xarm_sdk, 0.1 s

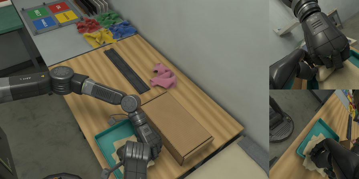R 425 -212 51, 8 -27 -96, 3 96 -27, 0, tips 16 47 122, 24 56 126, 4 53 124, -12 50 122, -27 51 110. L 508 -215 51, -8 -35 -93, -3 94 -34, 0, tips 17 -42 122, 24 -56 125, 5 -55 125, -12 -50 122, -28 -52 109. Base. Camera 282 -465 841, 36 55 -76, 84 -54 0
right.set_servo_cartesian([424.7, -211.5, 51.0, -164.2, 5.0, 179.8])
right.set_gripper_position(0)
right.move_thumb(15.9, 46.8, 121.6)
right.move_index(23.7, 56.0, 125.5)
right.move_middle(4.0, 53.3, 124.5)
right.move_ring(-12.4, 49.8, 121.7)
right.move_little(-27.3, 51.5, 109.5)
left.set_servo_cartesian([507.6, -215.3, 51.3, -159.7, -5.0, 179.9])
left.set_gripper_position(0)
left.move_thumb(16.7, -42.3, 122.2)
left.move_index(23.9, -56.4, 125.2)
left.move_middle(4.6, -55.3, 124.6)
left.move_ring(-12.4, -49.9, 121.7)
left.move_little(-27.9, -52.4, 109.1)
base.move(0.0, 0.0, 0.0)

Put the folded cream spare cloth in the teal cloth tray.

right.set_servo_cartesian([424.6, -217.7, 50.8, -164.2, 5.0, 179.8])
right.move_thumb(18.6, 69.8, 108.9)
right.move_index(19.3, 38.2, 117.6)
right.move_middle(4.6, 46.1, 120.7)
right.move_ring(-12.2, 50.1, 122.0)
right.move_little(-27.4, 51.4, 109.5)
left.set_servo_cartesian([507.7, -221.6, 52.0, -159.6, -4.9, 180.0])
left.move_thumb(19.3, -67.6, 109.3)
left.move_index(20.2, -39.4, 117.8)
left.move_middle(4.8, -47.0, 120.7)
left.move_ring(-12.4, -49.8, 121.7)
left.move_little(-28.0, -52.3, 109.1)
base.move(0.0, -0.1, 0.0)
